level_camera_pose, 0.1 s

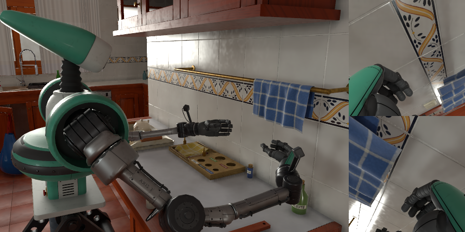R 324 332 948, -46 -21 86, 88 0 47, 32, tips 15 24 124, 21 70 125, 4 70 125, -13 71 122, -28 72 109. L 207 323 1186, 40 -22 -89, -91 1 -41, 32, tips 15 -24 124, 21 -70 126, 4 -71 125, -13 -70 122, -27 -72 109. Base. Camera 591, 0 23 97, 100 1 0
R581583487454479586588500547032t500500500i500500500m500500500r500500500l500500500 L552581546540478411409501459032t500500500i500500500m500500500r500500500l500500500 B500500500

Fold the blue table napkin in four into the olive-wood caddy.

R581583487454479586588500548032 L552581547540478411409501459032 B500462500
